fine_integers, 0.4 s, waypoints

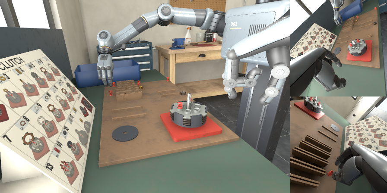R 716 -234 79, 0 0 -100, 42 91 0, 19, tips 17 29 123, 25 65 124, 6 65 124, -13 40 67. L 570 355 186, 0 1 -100, -53 85 1, 21, tips 17 -21 123, 26 -72 125, 6 -44 75, -13 -41 66. Base. Camera 849 541 310, -35 -86 -38, -92 40 -6
71610,-23410,7929,6667,30658,56,1947,1688,2886,12337,2513,6471,12440,560,6494,12444,-1309,4007,6676,57031,35484,18647,8603,-30205,-97,2083,1666,-2054,12335,2579,-7183,12491,560,-4391,7452,-1314,-4059,6638,0,0,0

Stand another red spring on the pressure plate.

71824,-23333,3828,6635,30670,37,1972,1641,2868,12320,2489,6496,12445,560,6504,12441,-1322,4050,6625,57062,35499,18626,8599,-30202,-94,2058,1670,-2046,12335,2602,-7176,12492,560,-4332,7441,-1335,-4054,6571,7,-1,4
